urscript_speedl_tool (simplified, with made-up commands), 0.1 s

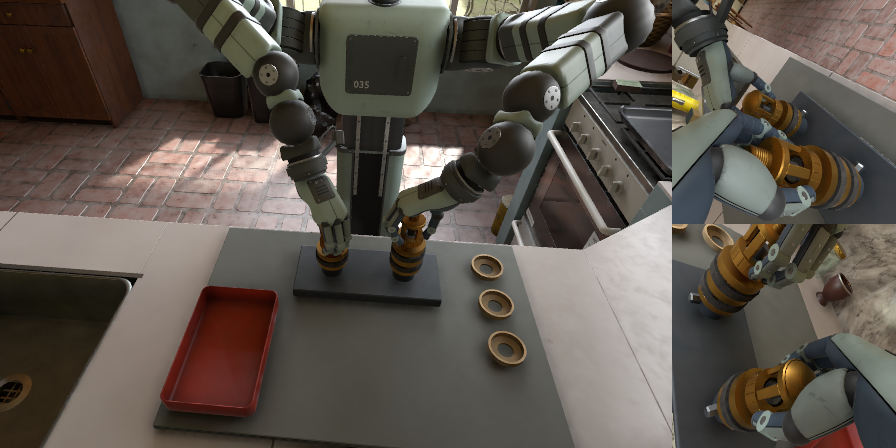R -3 498 493, 0 100 0, 52 1 -85, 34, tips 11 17 104, 18 65 105, 3 63 105, -10 58 102. L 131 471 482, 0 100 0, 99 0 -13, 34, tips 11 -18 104, 18 -65 105, 3 -64 105, -10 -59 103. Base. Camera 610, 1 69 73, 100 -1 0

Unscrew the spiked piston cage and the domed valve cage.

right: speedl(in_tool([0.001, 0.004, -0.002, -0.02, -0.02, -2.06]), a=5)
right: rq_move(194)
right: set_thumb([0.000, 0.000, 0.000])
right: set_index([0.000, 0.000, 0.000])
right: set_middle([0.000, 0.000, 0.000])
right: set_ring([0.000, 0.000, 0.000])
left: speedl(in_tool([0.004, -0.002, -0.002, 0.01, 0.00, -2.07]), a=5)
left: rq_move(194)
left: set_thumb([0.000, 0.000, 0.000])
left: set_index([0.000, 0.000, 0.000])
left: set_middle([0.000, 0.000, 0.000])
left: set_ring([0.000, 0.000, 0.000])
set_base([0.000, 0.000, 0.00])
